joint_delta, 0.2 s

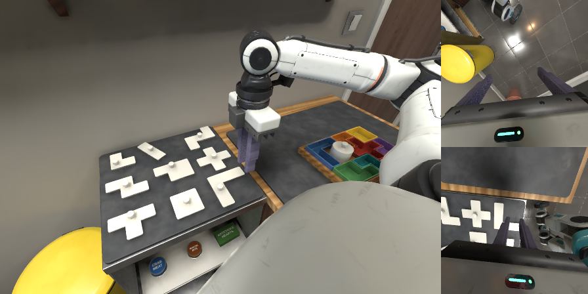R joints 101 87 -89 126 97 -99 -26, 325 -376 123, 0 0 -100, -91 41 0, 26. L joints 11 112 -11 123 -72 79 -110, 322 416 127, 0 0 -100, -68 73 0, 128. Torso joints 359. Base. Head -48 40. Camera 127 -63 478, 52 -57 -64, -74 -67 0

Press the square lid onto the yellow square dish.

R485450494498488511541503 L499500501499500500500500 B500500500 E501500
